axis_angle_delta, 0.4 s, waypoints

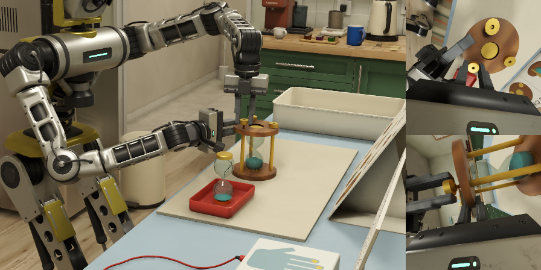R 502 130 939, 31 95 0, 0 0 -100, 12. L 541 96 972, -1 0 -100, 92 40 0, 23. Base. Camera 1401 -1405 1451, -53 80 -29, 83 56 3

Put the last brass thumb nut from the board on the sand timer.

right position: 0.0 0.0 0.0; rotation: 0.20 0.26 -0.94 0.2; gripper: 0.0
left position: 0.0 0.1 -0.8; rotation: 0.13 0.05 -0.99 0.5; gripper: 0.0
base: 0.0 0.0 0.0
